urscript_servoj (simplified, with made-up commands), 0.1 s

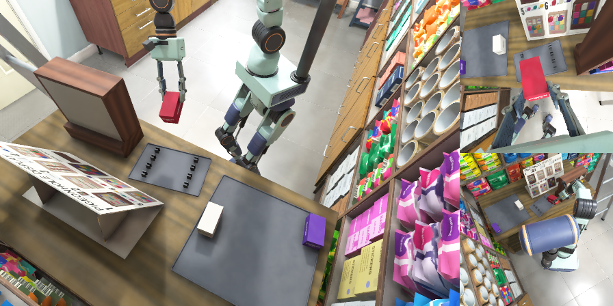R joints 13 10 6 117 31 50 -72, 470 58 1087, 17 39 -90, 73 -67 -15, 52. Torso joints 397. Base. Camera 669 684 1656, -35 -46 -82, -85 52 7
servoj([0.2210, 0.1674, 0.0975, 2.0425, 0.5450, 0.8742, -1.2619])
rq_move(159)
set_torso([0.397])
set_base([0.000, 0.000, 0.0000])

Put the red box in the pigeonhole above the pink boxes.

servoj([0.3140, 0.1683, 0.0494, 2.0278, 0.5877, 0.8982, -1.3957])
rq_move(164)
set_base([0.000, 0.000, -0.0001])
